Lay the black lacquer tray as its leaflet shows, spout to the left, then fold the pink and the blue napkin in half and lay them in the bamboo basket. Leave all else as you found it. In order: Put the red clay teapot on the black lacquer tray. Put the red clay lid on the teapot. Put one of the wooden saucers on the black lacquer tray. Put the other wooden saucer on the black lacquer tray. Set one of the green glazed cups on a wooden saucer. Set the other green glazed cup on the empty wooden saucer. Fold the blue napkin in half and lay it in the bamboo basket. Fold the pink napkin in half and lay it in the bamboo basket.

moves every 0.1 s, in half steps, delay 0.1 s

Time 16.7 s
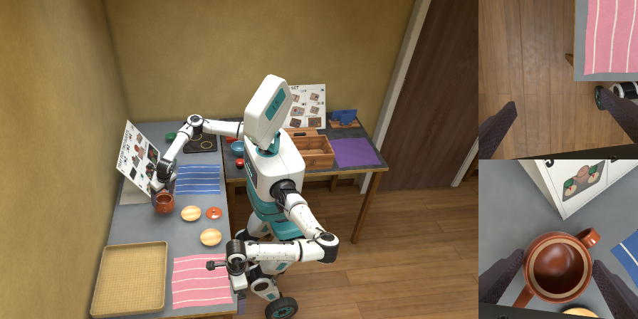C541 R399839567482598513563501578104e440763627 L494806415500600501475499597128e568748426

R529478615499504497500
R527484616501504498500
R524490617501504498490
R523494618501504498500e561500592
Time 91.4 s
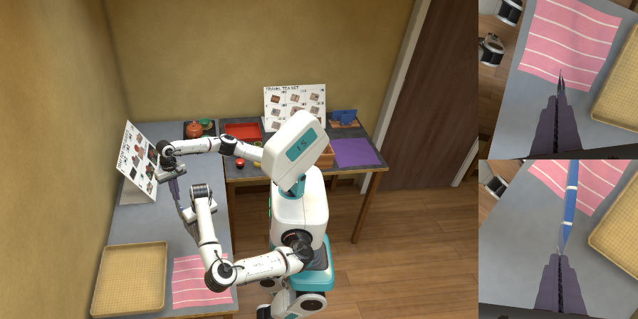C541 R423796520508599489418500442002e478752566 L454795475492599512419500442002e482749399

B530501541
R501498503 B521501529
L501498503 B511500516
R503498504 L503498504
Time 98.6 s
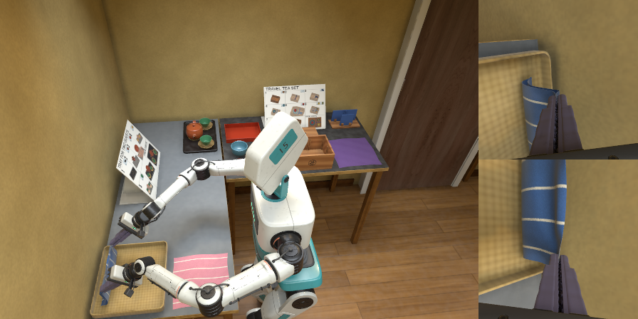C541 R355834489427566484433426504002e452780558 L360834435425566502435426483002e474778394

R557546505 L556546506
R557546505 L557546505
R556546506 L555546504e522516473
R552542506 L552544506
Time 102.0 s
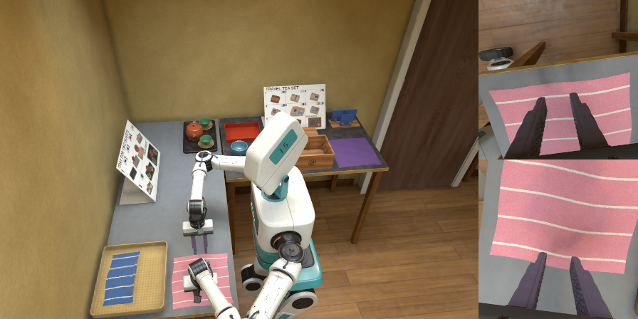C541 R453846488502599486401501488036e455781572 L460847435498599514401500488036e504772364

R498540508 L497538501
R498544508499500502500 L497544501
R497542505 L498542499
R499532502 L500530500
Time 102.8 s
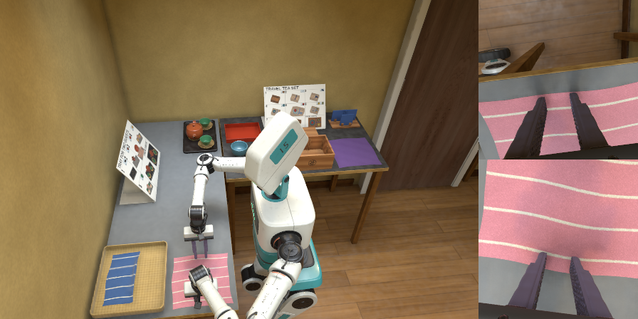C541 R452858490501599486401499488035e457787574 L459857435498599514401500488036e502776364

hold
R502506501500500500490 L500506500500500500490
R502506501500500500490 L499506502500500500490
R501504503501500498490 L499506502500500500490
hold
R500504500500500500490 L500506500502500501490
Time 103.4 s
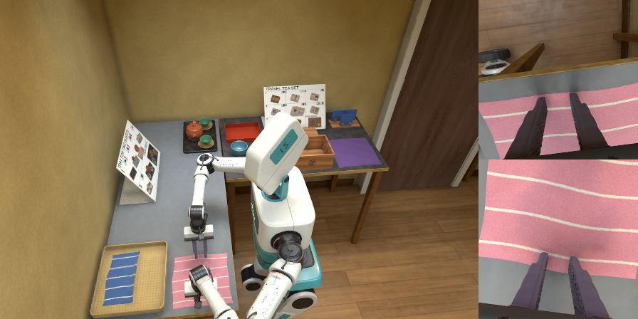C541 R453858490502599486401500488026e457787574 L459857435498599513401500488026e502777365

R500504500500500500490 L500506500502500501490
R500504500500500500492 L499506502500500500490
R500504500500500500492 L500506500
R500504500500500500495
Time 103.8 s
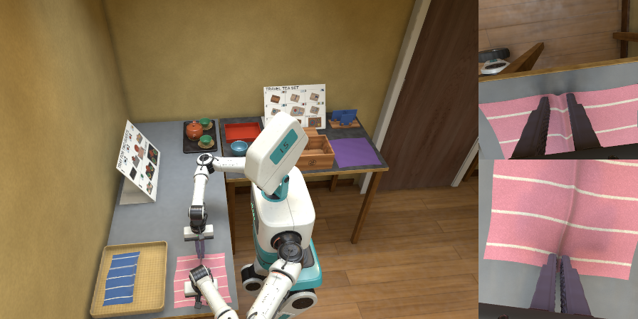C541 R453858490501599486401500488006e457787574 L459857435498599513401500488020e502777365

L499506497500500500492
L499506497500500500492
L501506498500500500495
hold
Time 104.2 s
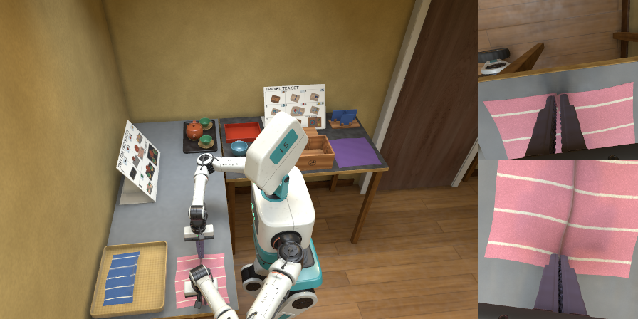C541 R453858490501599486401500488002e457787574 L459857435498599514401499488002e502777365

hold
hold
R500480500 L501480498
R500454500 L501454498
R500436500 L500436500
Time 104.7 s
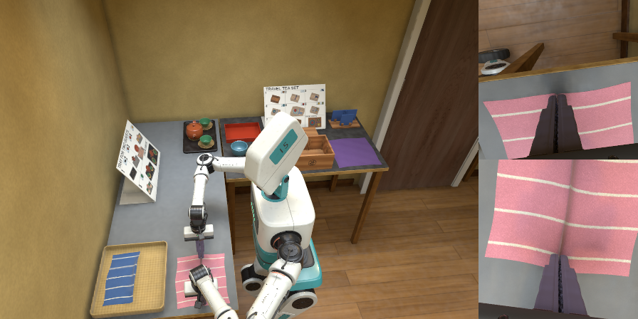C541 R453856490501599486401500488002e456786574 L459856435498599514401500488002e503776364

R500430500 L500430500e503468495
R500416500e496478500 L500416500e504462497
R500400500e494448494 L500400500e502458501
R496392500 L496392500500500500500
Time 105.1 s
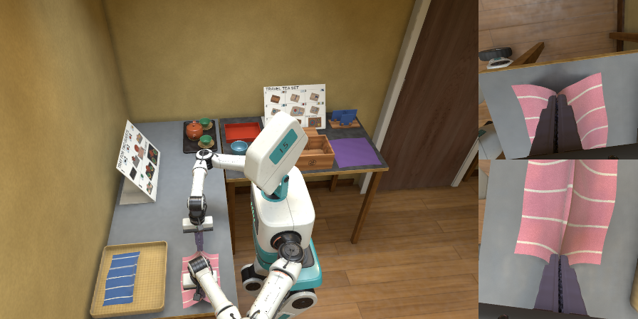C541 R452840490501599485401499488002e455780574 L459840435497599514401499488002e504769363

R484392500501500503500 L484394500499498502500
R457414503500502509500 L455414502498498508500
R426436504498504515500 L425436503498498515500
R406466504498504520500 L403466505497500521500
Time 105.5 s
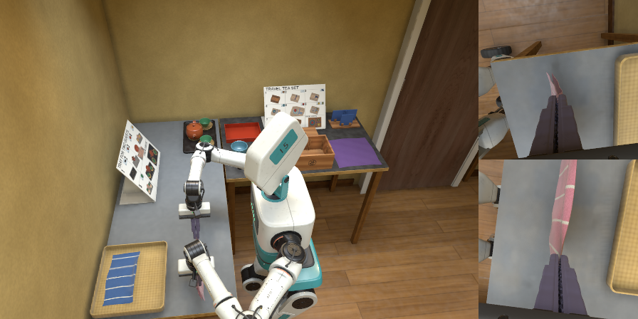C541 R446817490496599485401495489002e455766573 L453816435493599513401495487002e500760367

R394490505498504524500 L391490505497498526500e468488524
R390502504496506528500 L387504505497498526500
R389506506496506528500 L385506504496498528500
R389508506498504529500 L385508504498498529500
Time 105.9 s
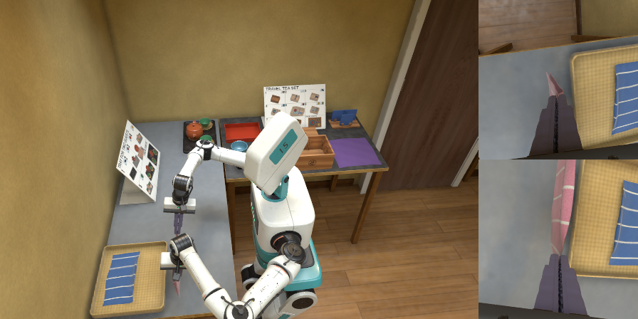C541 R426814491482597484402480492002e455765573 L432814436479597511403480486002e494759371

R390508504499504527500 L386506503498498529500
R392510504498504524500 L391510503498498524500
R396514501497504521500 L393514502497498521500
R402518500497504517500 L400520499497498517500
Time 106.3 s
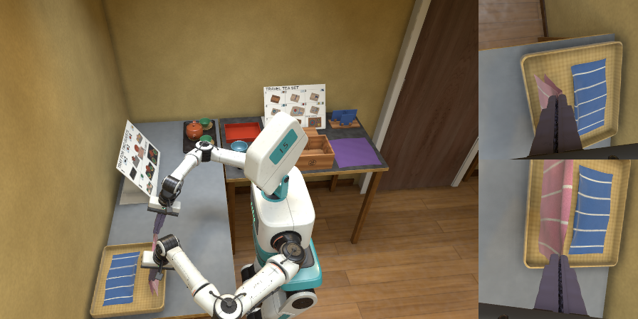C541 R403815492464592484407463495002e454766572 L408815437462592509408463485002e487761378

R407522498498502512500 L406522495499498513500
R413526495499502511500 L412526494499500511500
R419528493 L419528493
R428526494 L429530492
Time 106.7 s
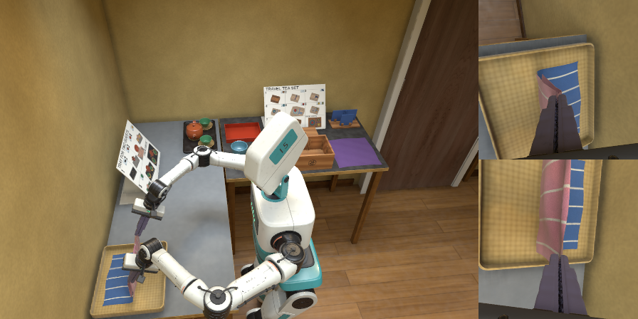C541 R383820492456588483411455498002e453769566 L388819437454588508412455485002e479765386

R441526494 L442526493
R468516496 L466516495
R489506499
hold
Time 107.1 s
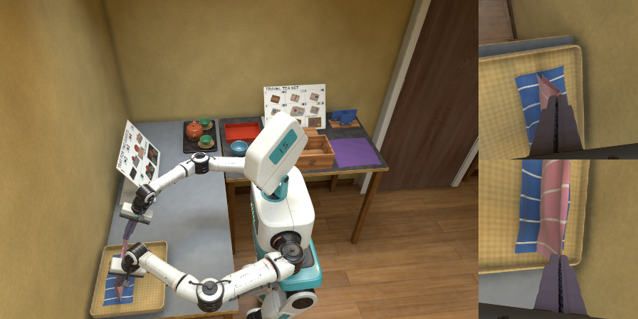C541 R370824491456588483411455498002e452771557 L376824436453588508412454485002e474768394

hold
hold
L500502500
L500502500
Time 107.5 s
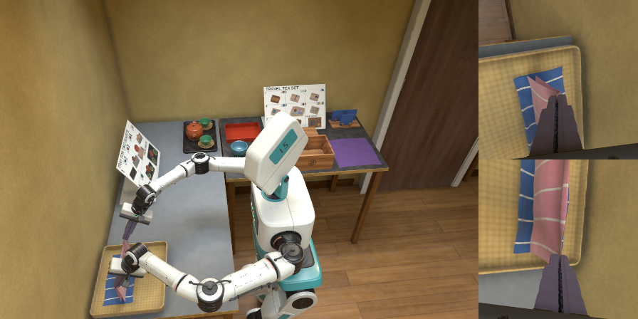C541 R370824491455588483411454498002e452772557 L376824436452588508413454485002e474768394

hold
hold
hold
hold
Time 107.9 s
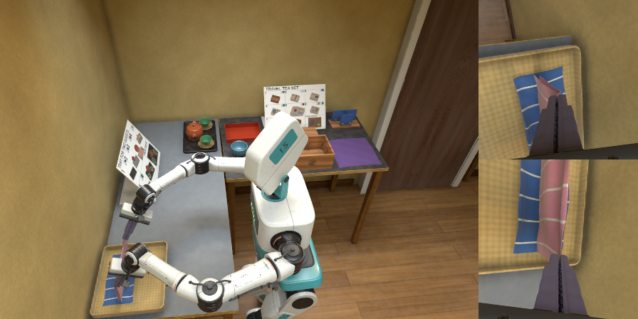C541 R370824491455588483411454498002e452772557 L376824436452588508413454485002e474768394

hold
hold
hold
hold
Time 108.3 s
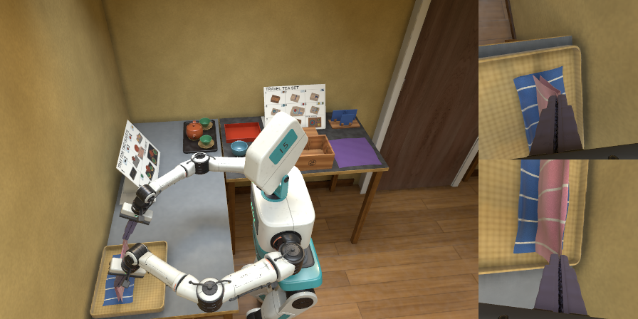C541 R370824491455588483411454498002e452772557 L376824436452588508413454485002e474768394

hold
hold
hold
hold
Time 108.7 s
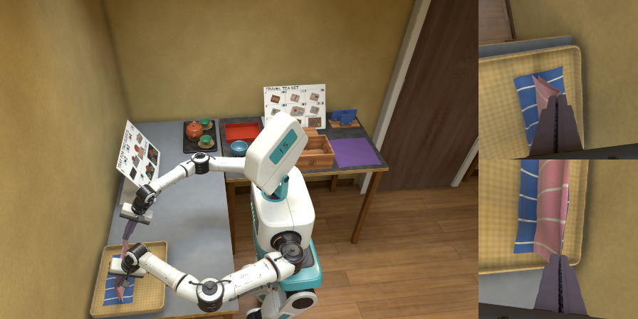C541 R370824491455588483411454498002e452772557 L376824436452588508413454485002e474768394

hold
hold
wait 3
R511520497499500502500 L510522499
R525542496501502503500 L522542498e515510477
